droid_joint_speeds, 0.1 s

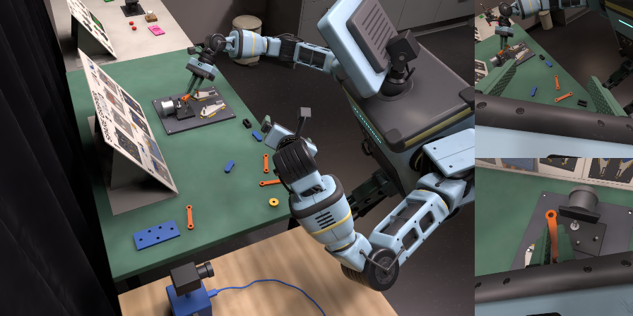R joints 95 66 -50 76 -77 63 -37, 643 -454 101, 57 46 -68, 63 -78 0, 12. L joints 104 30 -31 95 124 -89 120, 465 87 320, -27 -88 -39, -80 43 -41, 110. Torso joints 355. Base. Camera 767 759 938, -18 -69 -70, -97 24 1

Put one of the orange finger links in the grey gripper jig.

[-0.25, 0.13, 0.05, -0.19, 0.12, -0.20, -0.20, 1.00, 0.00, 0.00, 0.00, 0.00, 0.00, 0.00, 0.00, 0.00, 0.000, 0.000, 0.000, 0.00]
